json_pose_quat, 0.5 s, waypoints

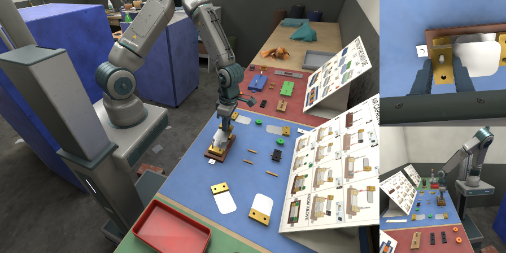R 208 -380 77, -1 -1 -100, -100 6 0, 28. Base. Camera -372 -514 588, 67 35 -66, 42 -90 -5
{"arm": {"position": [0.208, -0.380, 0.077], "rotation": [0.007, 0.684, -0.729, 0.003], "gripper": 0.028}, "base": [0.000, 0.000, 0.000]}

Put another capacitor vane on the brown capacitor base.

{"arm": {"position": [0.208, -0.379, 0.064], "rotation": [0.006, 0.684, -0.729, 0.003], "gripper": 0.015}}
